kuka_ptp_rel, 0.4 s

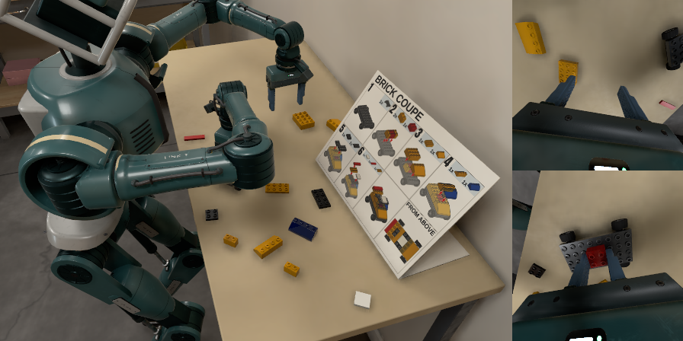R joints 94 -3 -99 101 -88 80 -48, 306 102 912, -1 0 -100, 48 88 0, 31. L joints 99 58 -97 104 95 -90 -24, 451 282 975, 1 1 -100, -94 -35 -1, 78. Torso joints 380. Base. Camera 376 -737 1661, -1 73 -69, 100 1 -1

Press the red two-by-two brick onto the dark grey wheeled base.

R: PTP_REL {A1 1.02, A2 0.03, A3 1.05, A4 0.34, A5 1.01, A6 0.96, A7 0.22}
R: GRIP(44.4)
L: PTP_REL {A1 0.09, A2 0.04, A3 0.04, A4 0.23, A5 0.00, A6 -0.05, A7 0.19}
